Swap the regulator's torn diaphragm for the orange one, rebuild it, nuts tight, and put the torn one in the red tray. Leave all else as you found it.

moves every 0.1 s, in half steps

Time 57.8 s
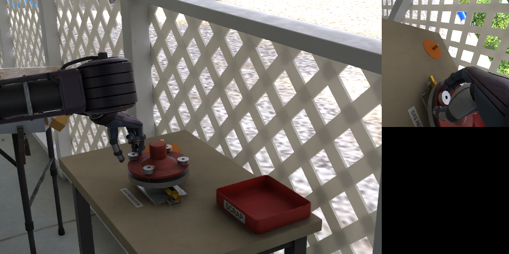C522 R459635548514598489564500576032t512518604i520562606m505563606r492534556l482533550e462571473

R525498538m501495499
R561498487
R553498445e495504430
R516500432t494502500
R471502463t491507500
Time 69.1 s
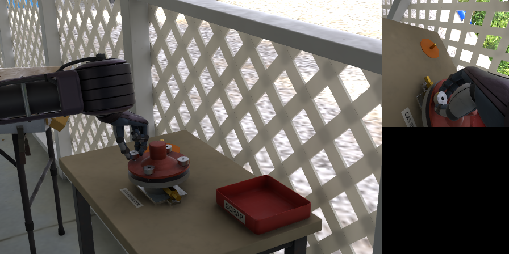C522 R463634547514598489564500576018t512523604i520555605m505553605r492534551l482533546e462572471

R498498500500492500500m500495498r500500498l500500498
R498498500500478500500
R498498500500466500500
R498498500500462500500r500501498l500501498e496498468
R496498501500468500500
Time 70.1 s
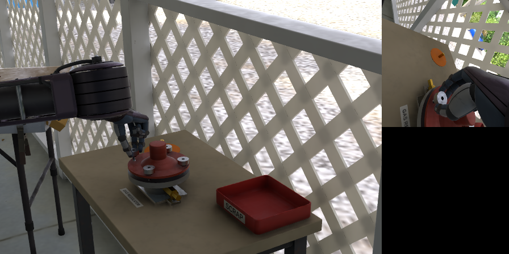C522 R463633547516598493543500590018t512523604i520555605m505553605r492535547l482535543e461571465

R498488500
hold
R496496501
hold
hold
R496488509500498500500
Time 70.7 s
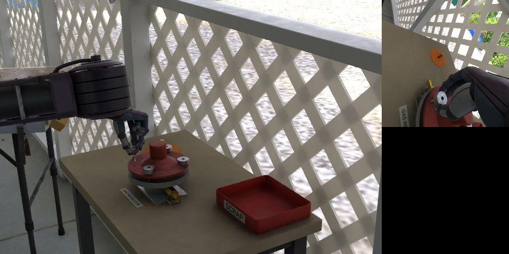C522 R463631547516598492543500590018t512523604i520555605m505553605r492535547l482535543e461571465

R490480520500496500500
R482486544500494500500
R474502566500492500500
R467518587500490500500e503492593
R463528596500488498500e497498606
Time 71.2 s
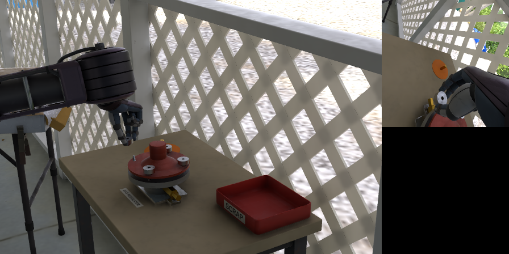C522 R458631561516598493537500593018t512523604i520555605m505553605r492535547l482535543e462569477

R459538599500488498500
R459542595500488500500
R462548590502488500500
R467552583502490500500
R473552564502490500500
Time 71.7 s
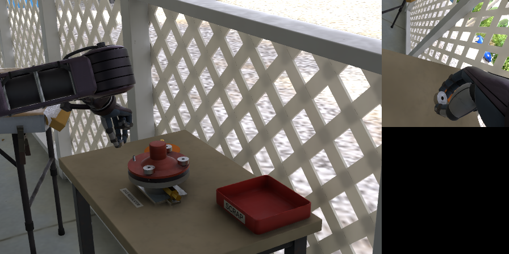C522 R450642583517598494528501596018t512523604i520555605m505553605r492535547l482535543e459574501

R482548544e485528550
R491542520500496500500
R495536507
R498528500
R498522498
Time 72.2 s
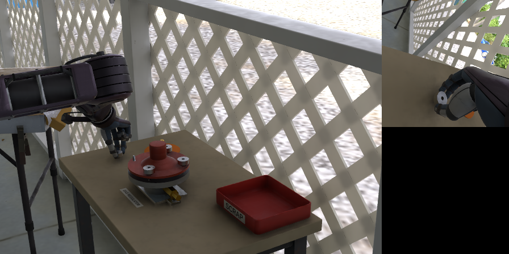C522 R448652587517598495526501597018t512523604i520555605m505553605r492535547l482535543e457580508

hold
hold
R498500500
hold
hold
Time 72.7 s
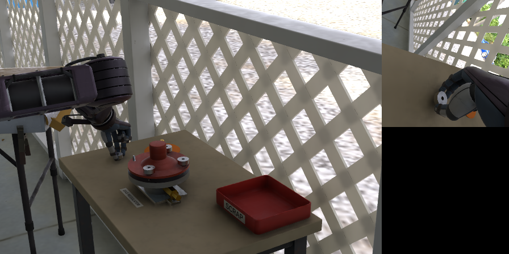C522 R448653587517598495526500597018t512523604i520555605m505553605r492535547l482535543e457581509

Rt501506499i499497499m500497499
Rt500501500i500501500m500499500
Rt500498500i500502500m500502500
Rt500496500i500504500m500505500
Rt500492500i500508500m500511500r500500501l500500501
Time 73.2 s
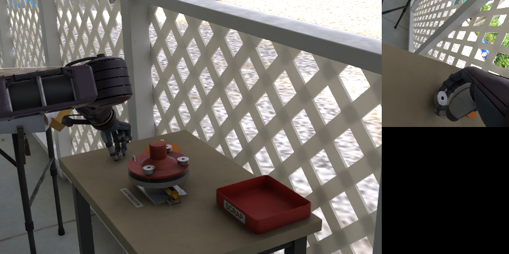C522 R448653587517598495526501597024t512520604i520558605m505556606r492535547l482535543e457581509

Ri500506500m500510500l500500503
Rt501496500m500506500r500499505l500499503
Rr500499504l501498505
Rl501498503
Rt500501500m501499500r500500502
Rl500500501
Rr500500502l500500502
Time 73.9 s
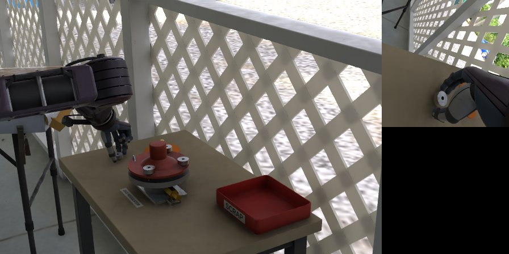C522 R448653587517598495526501597034t513516604i520563605m506563606r492534553l482533549e457581509

hold
Rr499500502
hold
R498496498
R498480498
R499458496502502500500
R507436480502506502500
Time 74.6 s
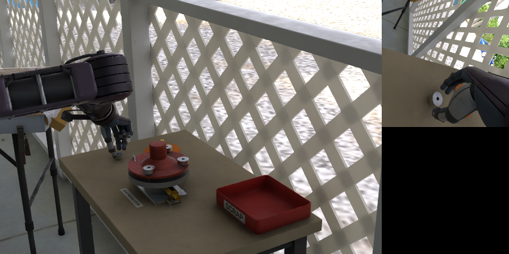C522 R448648586517598496526500596034t513516604i520563605m506563606r491534555l482533550e457579508

R515424459505512503500
R525416436505516503500e518450423
R531416423505522505500e516450412
R533418417503526506500e511456406
R535424412503532506500e508466401
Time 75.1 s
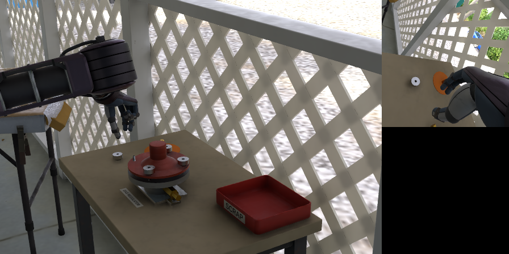C522 R455629570512599497542497591034t513516604i520563605m506563606r491534555l482533550e461568490

R536432410503536506500e503474404
R536438410503540506500e499480407
R535448414503542506500e495488418
R534456418503542506500e492496426
R531468425503542506500e492502434
